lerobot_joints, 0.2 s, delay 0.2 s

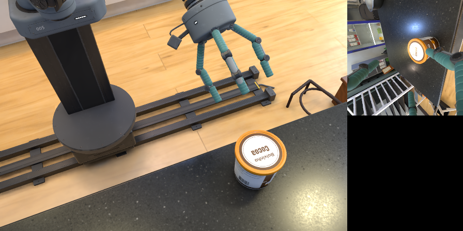R joints -20 -26 31 91 -83 34 -35, 714 388 234, 80 16 -58, -39 -60 -70, 128. Torso joints 698. Camera 1072 122 748, -56 16 -81, 35 93 -5
{"j1.pos": -20.2, "j2.pos": -26.4, "j3.pos": 31.2, "j4.pos": 91.4, "j5.pos": -82.6, "j6.pos": 33.7, "j7.pos": -35.0, "grip.pos": 100, "t1.pos": 697.7}

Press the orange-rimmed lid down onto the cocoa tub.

{"done": true}
